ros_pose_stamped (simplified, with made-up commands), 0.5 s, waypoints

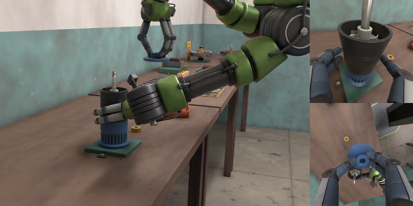R 431 52 260, -4 1 -100, -95 29 4, 22, tips 0 -19 145, 12 18 146, -12 21 146. L 506 172 99, 80 -50 -34, -53 -85 0, 91, tips 0 54 145, 12 -53 147, -12 -54 147. Base. Camera 136 1079 357, 27 -94 -23, -96 -28 2
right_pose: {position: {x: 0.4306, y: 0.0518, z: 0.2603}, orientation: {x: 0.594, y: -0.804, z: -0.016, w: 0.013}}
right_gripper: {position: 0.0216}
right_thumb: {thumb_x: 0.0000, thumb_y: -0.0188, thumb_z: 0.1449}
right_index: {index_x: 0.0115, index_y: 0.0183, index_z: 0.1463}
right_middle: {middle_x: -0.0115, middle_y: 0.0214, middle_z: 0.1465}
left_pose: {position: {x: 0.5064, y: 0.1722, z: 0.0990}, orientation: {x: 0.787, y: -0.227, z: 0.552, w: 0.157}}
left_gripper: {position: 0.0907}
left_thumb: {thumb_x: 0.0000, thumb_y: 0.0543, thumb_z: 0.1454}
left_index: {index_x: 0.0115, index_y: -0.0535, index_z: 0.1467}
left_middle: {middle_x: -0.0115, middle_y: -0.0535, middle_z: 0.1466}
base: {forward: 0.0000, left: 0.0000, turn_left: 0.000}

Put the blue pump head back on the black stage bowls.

right_pose: {position: {x: 0.4483, y: 0.0764, z: 0.2616}, orientation: {x: 0.598, y: -0.801, z: -0.020, w: 0.013}}
right_gripper: {position: 0.0063}
right_thumb: {thumb_x: 0.0000, thumb_y: -0.0058, thumb_z: 0.1399}
right_index: {index_x: 0.0115, index_y: 0.0073, index_z: 0.1423}
right_middle: {middle_x: -0.0115, middle_y: 0.0083, middle_z: 0.1415}
left_pose: {position: {x: 0.4859, y: 0.1853, z: 0.1017}, orientation: {x: 0.787, y: -0.227, z: 0.552, w: 0.157}}
left_gripper: {position: 0.1046}
left_thumb: {thumb_x: 0.0000, thumb_y: 0.0617, thumb_z: 0.1453}
left_index: {index_x: 0.0115, index_y: -0.0603, index_z: 0.1465}
left_middle: {middle_x: -0.0115, middle_y: -0.0601, middle_z: 0.1465}
